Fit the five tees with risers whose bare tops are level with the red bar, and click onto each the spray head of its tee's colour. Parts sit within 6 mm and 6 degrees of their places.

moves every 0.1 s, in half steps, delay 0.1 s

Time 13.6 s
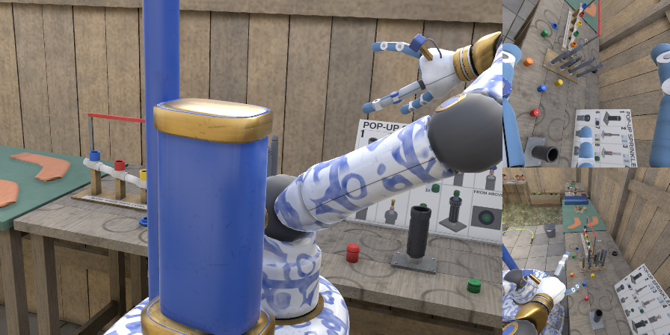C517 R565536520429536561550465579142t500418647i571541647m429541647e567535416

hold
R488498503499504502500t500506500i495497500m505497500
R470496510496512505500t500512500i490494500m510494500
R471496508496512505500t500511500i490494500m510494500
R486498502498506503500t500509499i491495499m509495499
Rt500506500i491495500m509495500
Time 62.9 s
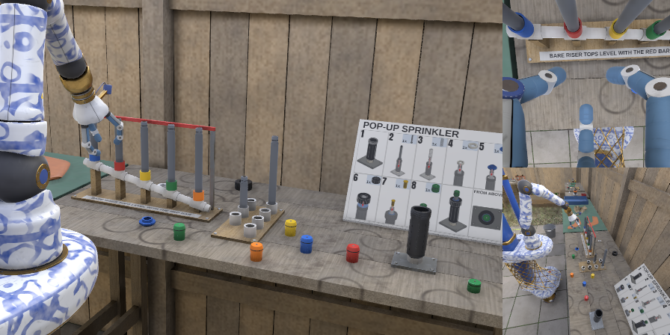C517 R403594614517589543563523426052t500466646i529517646m470517646e394498518

R583530438497516500500
R584532441498516499500
R584534441498516499500
R582536442500516500500
R584538441500514500500
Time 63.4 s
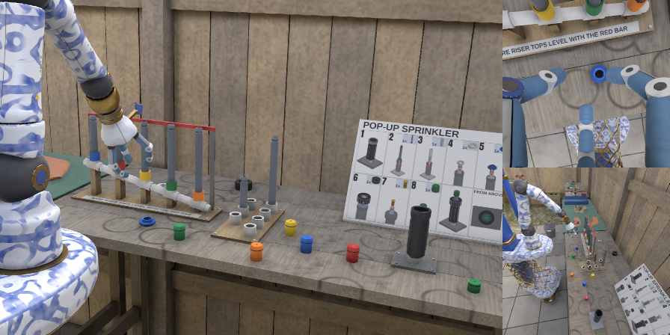C517 R427603597524589539551523417052t500466646i529517646m470517646e396496512

R582540442498514499500
R581544444498512499500
R578548444500510500500
R570550448500510500500
R558550454498508499500
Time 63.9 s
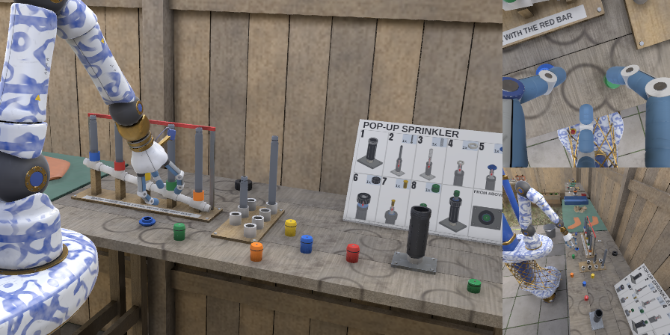C517 R447615583527589537542523412052t500466646i529517646m470517646e403497514

R539540469
R522528484500502500500
R509514495
hold
hold
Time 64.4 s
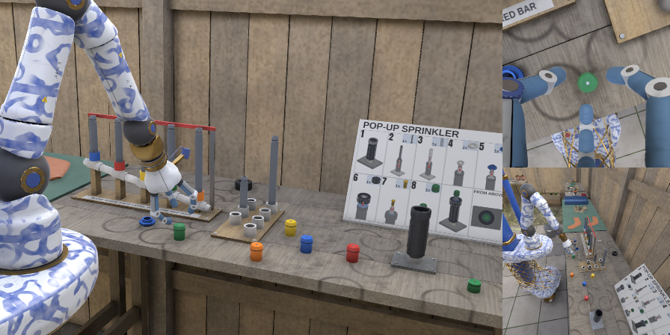C517 R457625576529589535539523411052t500466646i529517646m470517646e411500520

hold
hold
R500518500t500504500i496498500m503498500
R503538500
R503544500t500504500m503498500
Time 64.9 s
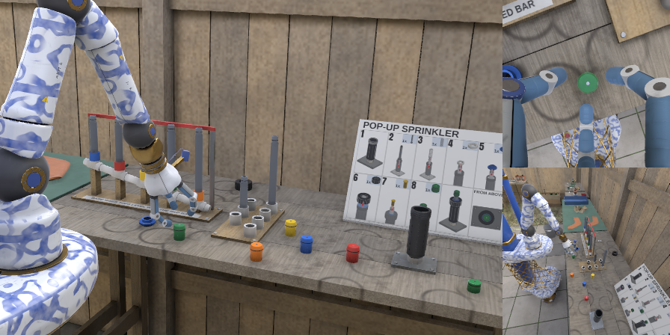C517 R457627576529589535539523411048t500468646i528516646m472516646e411501522

R501540498t500504500i496498500m503498500
R501530498t500504500i496498500m503498500e504518538
R500522500t500504500m503498500e500514530
R499512502t500504500i496498500m503498500e502508517
R501506498t500504500i496498500m503498500e504504508
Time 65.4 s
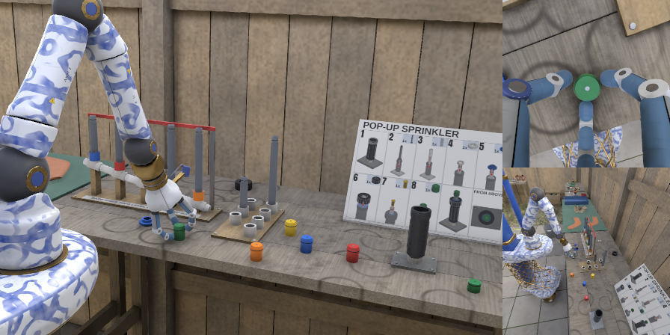C517 R457636576529589535539523411037t500474646i523513646m476514646e414506533

Rt500504500m503498500e500502503
R500500500t500504500i496498500m503498500
Rt500499500i501500500m503498500
Rm503498501
R500498500m504498501
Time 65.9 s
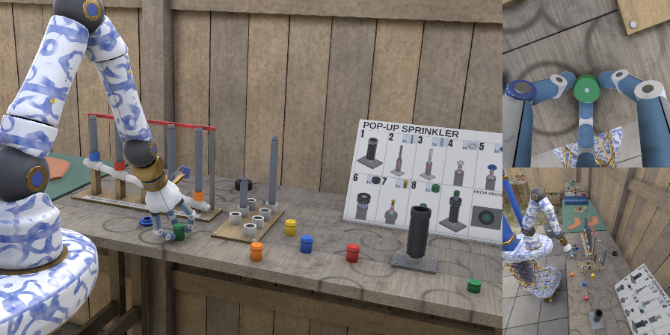C517 R457637576529589535539523411031t500477647i520512647m480511646e414506534

R500486500m504498500
R500470503497500500500m505497500
R497458510496498502500m506497499
R492448524499496502500t500506498i493496497m508496496
R487434540500494500500t500514494i483490492m516491490
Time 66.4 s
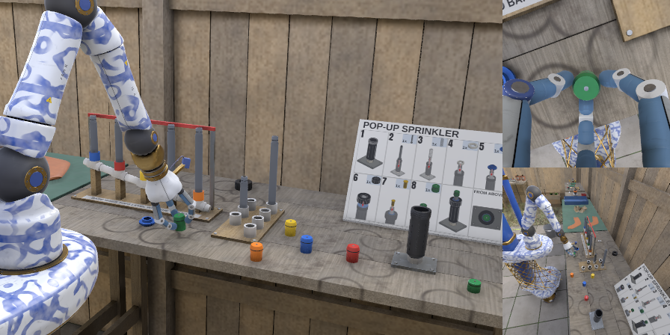C517 R457630577528590534539522411028t500476647i522512647m485509647e413503528

R483422552500490500500t500521490i475486485m523487484
R480416558500486500500t500522489i473485483m524485482
R481416561500486500500t500524487i470483480m527484479
R480418565499484502500t500526485i468481477m530482475
R480418565498482503500t500529483i466479474m533481472
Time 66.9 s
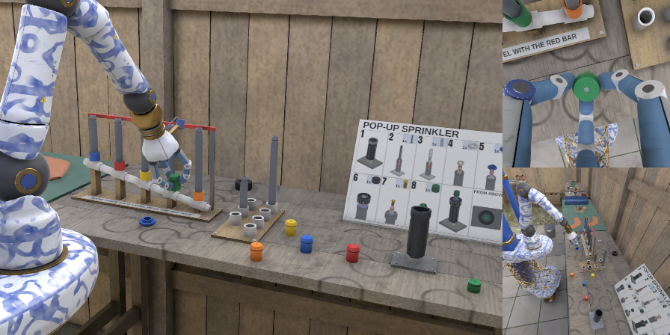C517 R451607592525590536549521415023t500479645i519512645m486508645e408498515

R481418564494482505500
R483418565488484509500t500528484
R483418568485486509500
R483420568484486508500
R485426562485488506500
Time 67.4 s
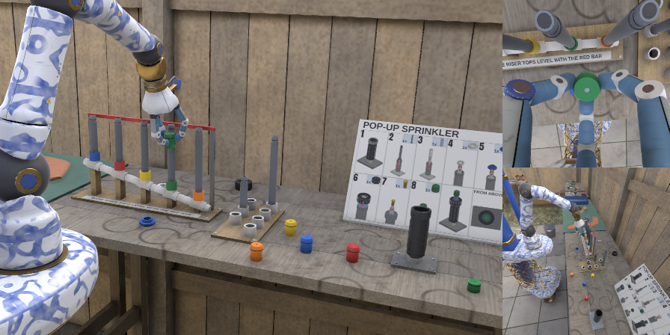C517 R446586609515594532560517422023t500479645i519512645m487508645e409499518

R487438556489492504500
R491456541
R496474525499498502500
R499490512
Rt500523488i471481480m527483479
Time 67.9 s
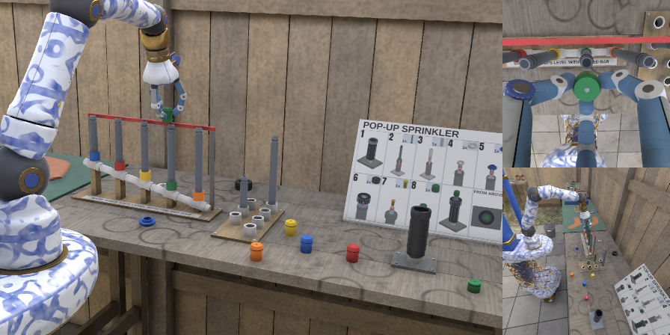C517 R443571622509597524565513425023t500479645i519512645m487508645e414504528

R500500500t500520490i475483484m523486483
Rm523486484
R502500501501500498500
R507504510504500498500
R509506517508500496500
R508510519510500497500
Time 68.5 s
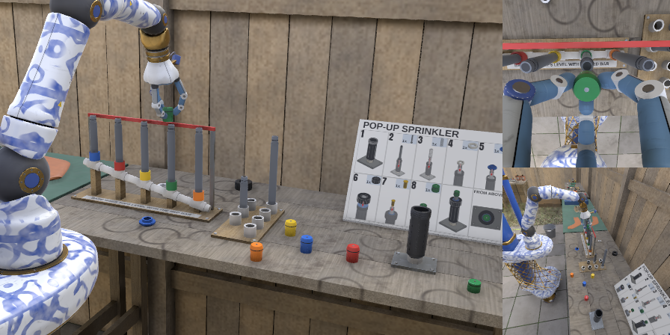C517 R443572623509596526565514425024t500479645i519511645m487508645e415504529

R503510512508500499500
R504512505
R502514501501500498500
R500516500
R500514500
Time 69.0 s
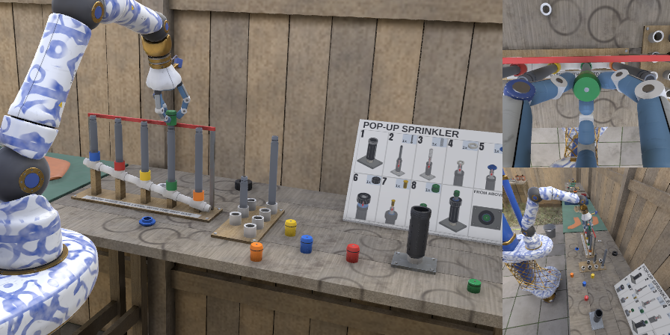C517 R445575626511595531565517426024t500479645i519511645m487508645e415505530

R501508498
Rt500523488i472481481m526484481
R500506500t500526486i469480477m529482477
Rt500529483i466478473m532481473
hold
R502514501
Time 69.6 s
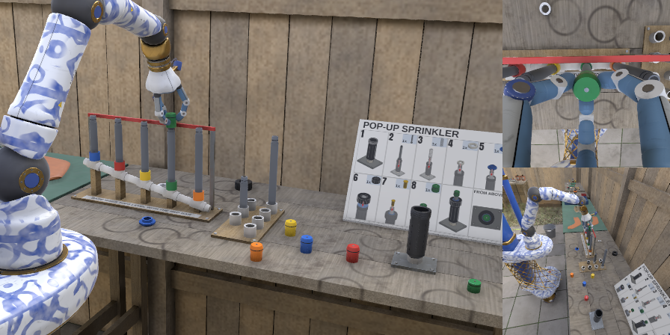C517 R444576626511594531565517426023t500479645i519511645m487508645e415504529

R502520501
R502518501m531480474
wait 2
Rt500522488i473483482m524484482
R503506500t500508497i490494496m509494496
R503504500t500499500i500500501m500501500
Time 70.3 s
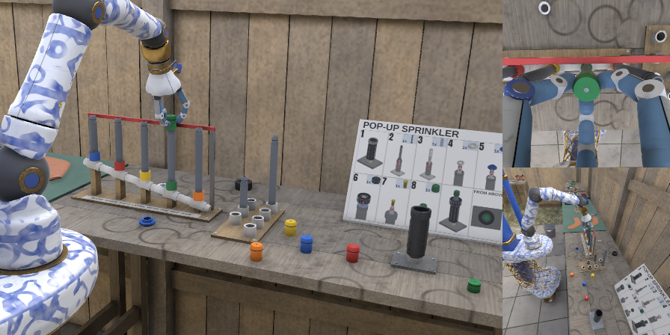C517 R444578626511594531565517426023t500479645i520511645m487508645e415505530

Rt500499500i501501500m499501500
R500502500t500499500i501501500m499501500e508502499
R500500500t500499500i501501500m498501500
R500498500t500495500i504502500m493504500
R500494500t500488500i509506500m484509500
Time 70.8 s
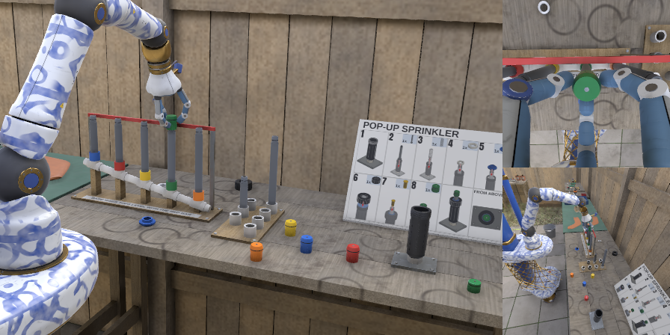C517 R445578626511595531565516426029t500476646i522512646m485509646e416505530

R498482499t500490501i508505501m487507501
R499468494501502498500t500496501i504503501
R509452485504506498500
R525442471507508498500t500501500
R548456451511508496500
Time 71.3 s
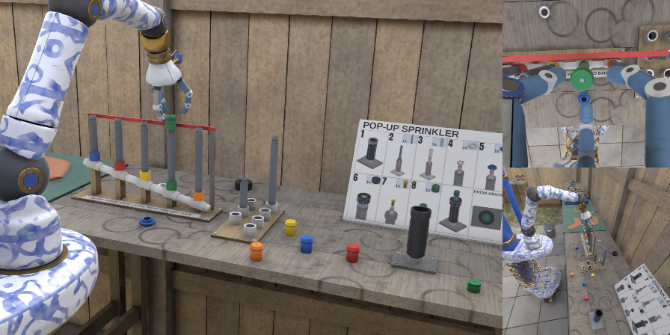C517 R446569624513594532563517424051t500466647i530517647m471517646e414503527

R566478437514510495500
R577496433512514494500
R578508434510516493500
R579518437506516495500
R579522440504516498500
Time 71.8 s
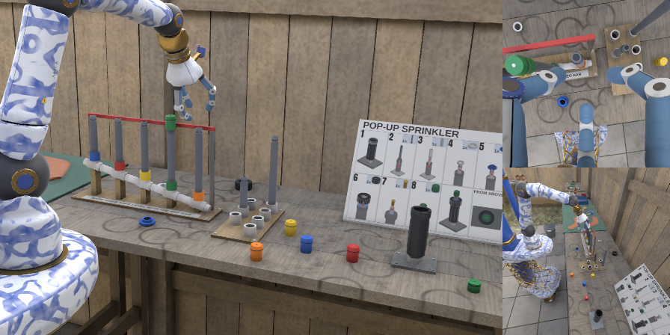C517 R465566607522589540554523419051t500466646i530517647m471517646e409498514

R580526443501518498500
R580530443500518500500
R579534447500518500500
R580536448498520499500
R580538448498522499500
